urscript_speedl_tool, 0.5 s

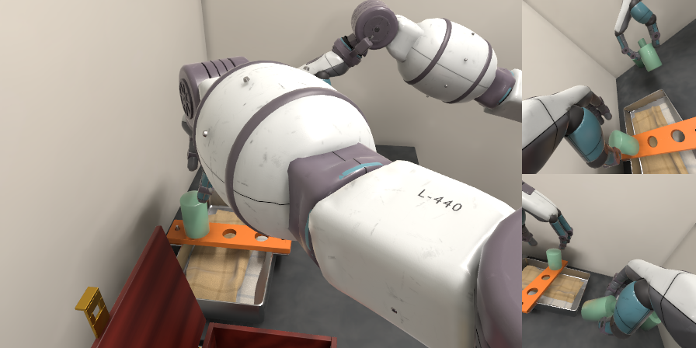R 69 451 827, -11 96 -25, -94 -2 34, 39, tips 21 24 153, 31 85 155, 6 83 154. L -116 431 627, -27 96 3, 15 7 -99, 62, tips 21 -16 153, 30 -99 155, 5 -98 155. Base. Camera 622, -2 57 82, 100 3 0

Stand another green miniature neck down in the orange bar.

speedl(in_tool([0.102, -0.080, -0.018, -0.03, 0.70, 0.06]), a=5) # right
rq_move(203) # right
set_thumb([0.000, 0.000, 0.000]) # right
set_index([0.000, 0.000, 0.000]) # right
set_middle([0.000, 0.000, 0.000]) # right
speedl(in_tool([0.067, 0.027, -0.045, 0.17, 0.52, -0.43]), a=5) # left
rq_move(123) # left
set_thumb([0.000, 0.000, 0.000]) # left
set_index([0.000, 0.000, 0.000]) # left
set_middle([0.000, 0.000, 0.000]) # left
set_base([0.000, 0.000, 0.000])
